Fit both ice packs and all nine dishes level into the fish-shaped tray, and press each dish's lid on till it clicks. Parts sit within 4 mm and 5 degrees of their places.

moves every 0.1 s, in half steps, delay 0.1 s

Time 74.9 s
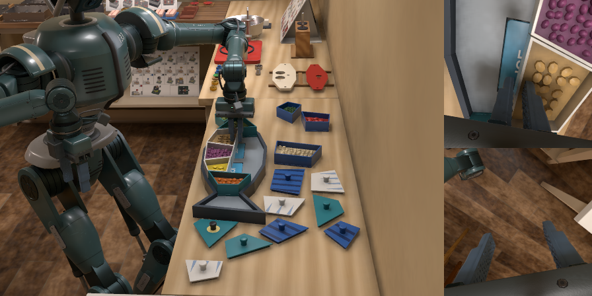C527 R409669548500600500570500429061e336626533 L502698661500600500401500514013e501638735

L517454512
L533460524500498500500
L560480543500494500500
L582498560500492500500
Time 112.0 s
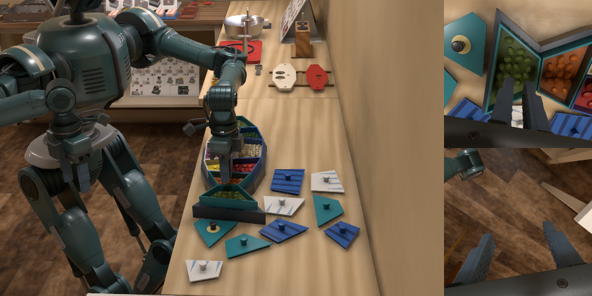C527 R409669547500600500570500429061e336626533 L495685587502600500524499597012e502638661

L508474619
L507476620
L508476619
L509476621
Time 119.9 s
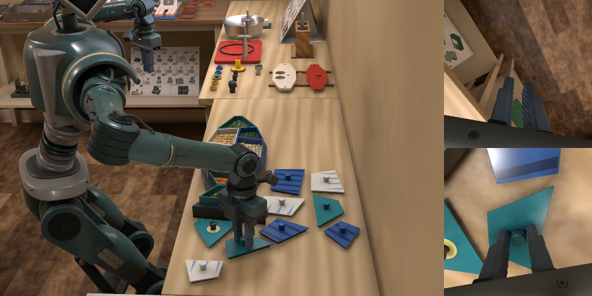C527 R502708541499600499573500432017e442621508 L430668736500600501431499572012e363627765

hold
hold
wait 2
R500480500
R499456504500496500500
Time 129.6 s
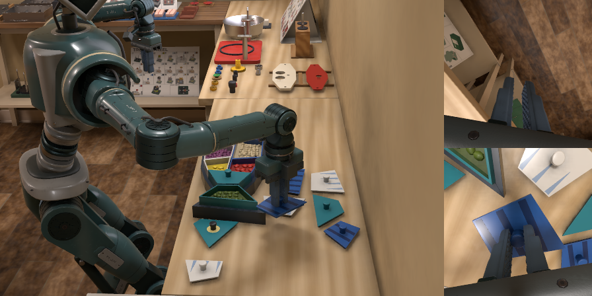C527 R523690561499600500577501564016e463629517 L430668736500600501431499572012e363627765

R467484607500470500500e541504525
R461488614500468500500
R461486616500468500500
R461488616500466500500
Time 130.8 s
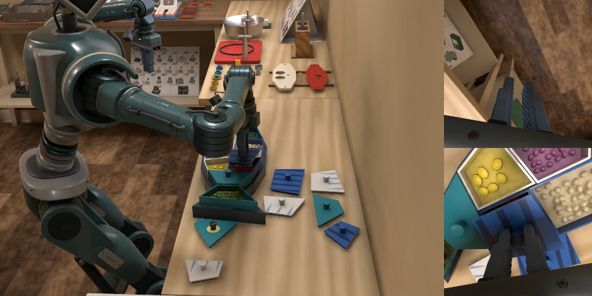C527 R505690616500600499534501594016e488637542 L430668736500600501431499572012e363627765

hold
hold
hold
R498500500502498500500
R498504500
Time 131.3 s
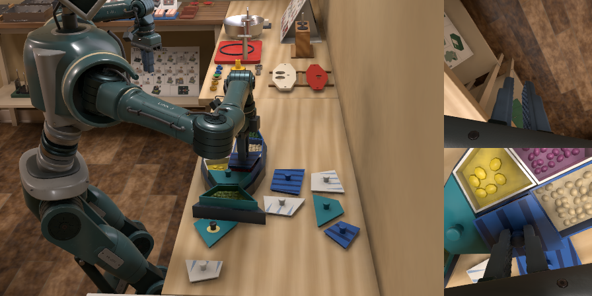C527 R505691615500600500533500594016e488638542 L430668736500600501431499572012e363627765

R500508502
R500510500
R500512500
R500512500
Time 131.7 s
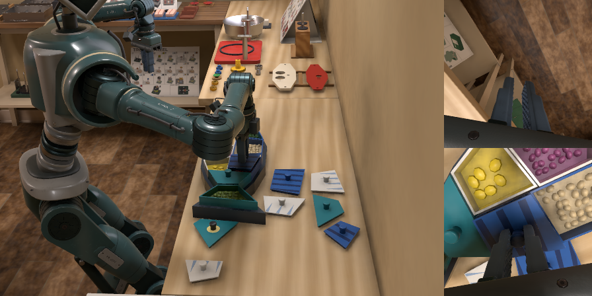C527 R505693615500600500533500594016e488639542 L430668736500600501431499572012e363627765

R500510500
R500508500
R500510500
R500508500
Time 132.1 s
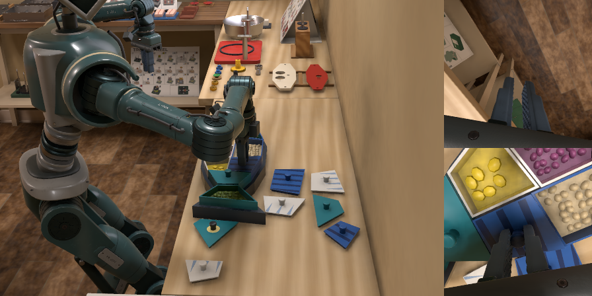C527 R505695615500600500533500594016e488639542 L430668736500600501431499572012e363627765

R500512500
R500514500e500498500
R500516500
R500518502
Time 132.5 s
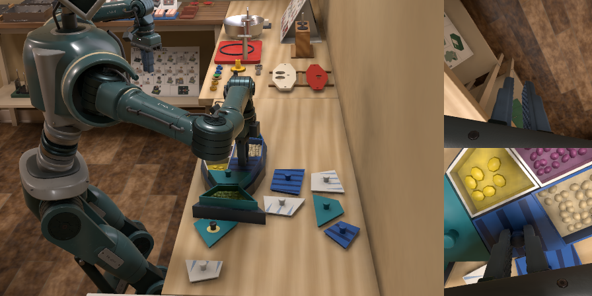C527 R505695615500600500533500594016e488638542 L430668736500600501431499572012e363627765

R502500500
R500500500
hold
hold
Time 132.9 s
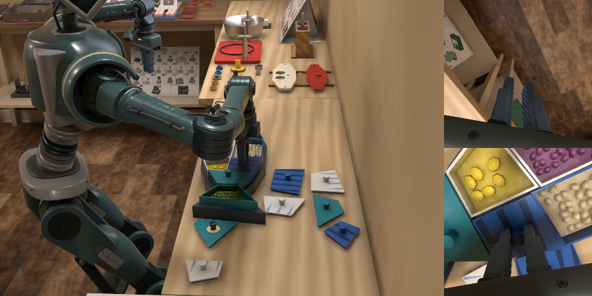C527 R505695615500600500533500594016e488639542 L430668736500600501431499572012e363627765

hold
hold
R500502500500500500511
hold
R500500500
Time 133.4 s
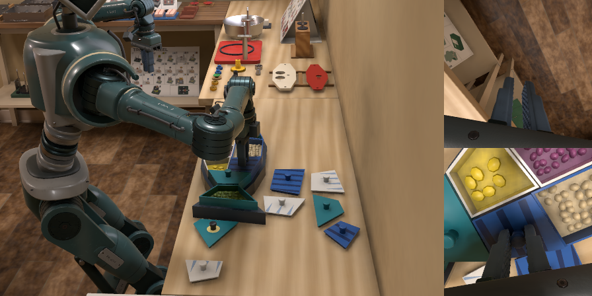C527 R505695616500600500533500594027e488639542 L430668736500600501431499572012e363627765

hold
hold
hold
R500480500
R500460498
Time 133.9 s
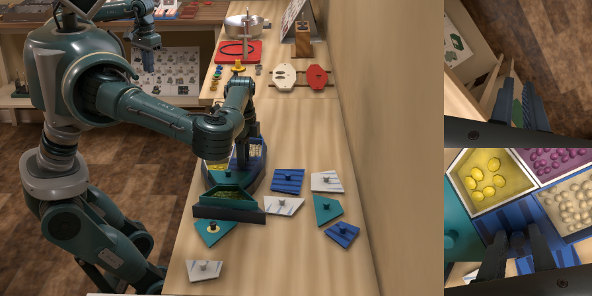C527 R505694615500600500533500594027e488638542 L430668736500600501431499572012e363627765

R506450491500506500500
R514458477500514502500
R533486453500528500500
R551516430500542500500
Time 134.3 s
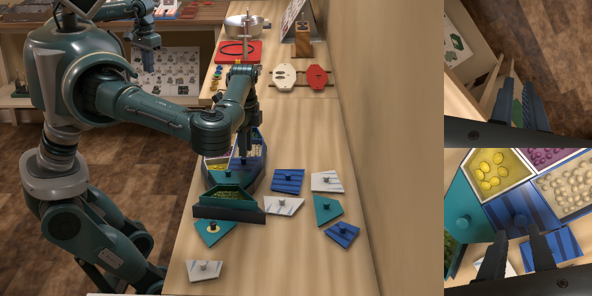C527 R508686610500600500543500590027e486635538 L430668736500600501431499572012e363627765

R561534414500550500500
R564540409500554500500
R561540412500552500500
R555534421498546500500
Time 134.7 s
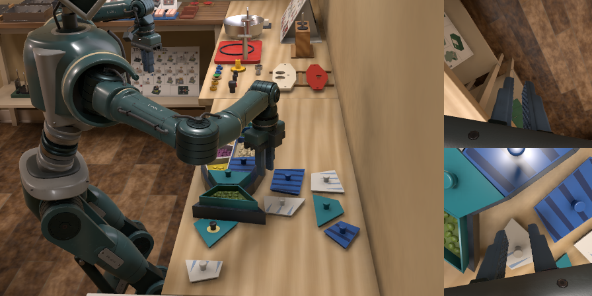C527 R522694592499600500574500567027e479635530 L430668736500600501431499572012e363627765

R540526440498534500500
R526518461500524500500
R513508481500512500500
hold
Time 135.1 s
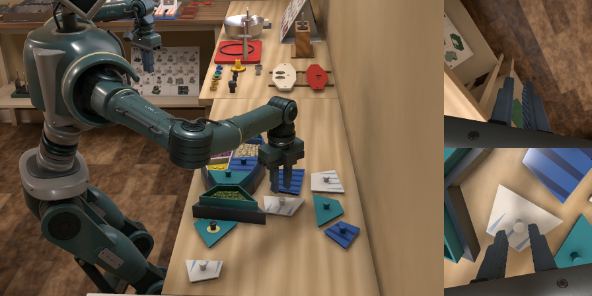C527 R528698582499600500585501552027e477635528 L430668736500600501431499572012e363627765

hold
hold
R500514500
R500528500
R500536500
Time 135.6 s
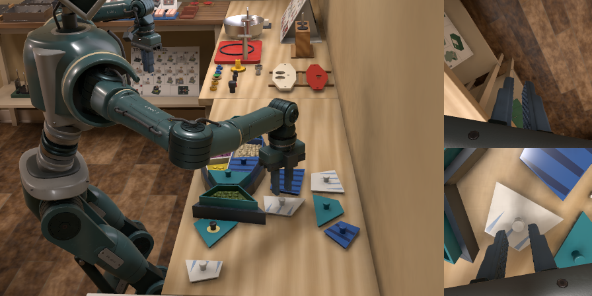C527 R528701582499600500585501552027e477636528 L430668736500600501431499572012e363627765

R502534500
R500530500500500498500
R500526500
R500514500
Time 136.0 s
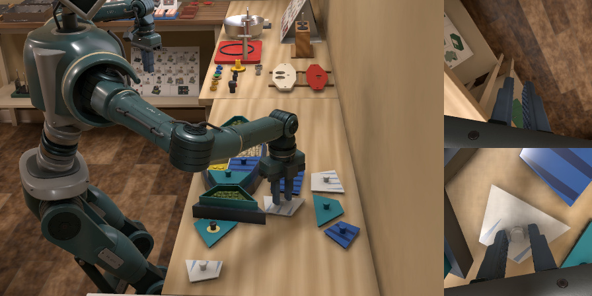C527 R528707582500600500585500552027e477638529 L430668736500600501431499572012e363627765

hold
hold
R500500500500500500473
hold
hold
